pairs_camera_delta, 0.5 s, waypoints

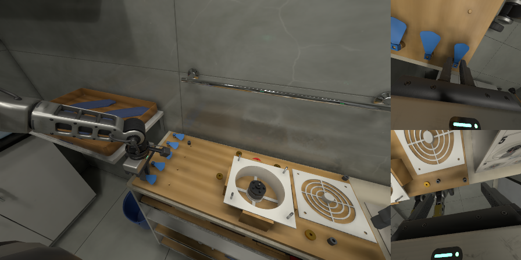R 446 208 299, 0 77 63, 94 22 -27, 110. L -186 163 548, -7 76 65, -25 61 -75, 19. Base. Camera 1320, 0 -77 -63

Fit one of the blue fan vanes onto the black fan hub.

R: position x=+0 y=+0 z=+0 | L: position x=+0 y=-8 z=-6 grip=-9
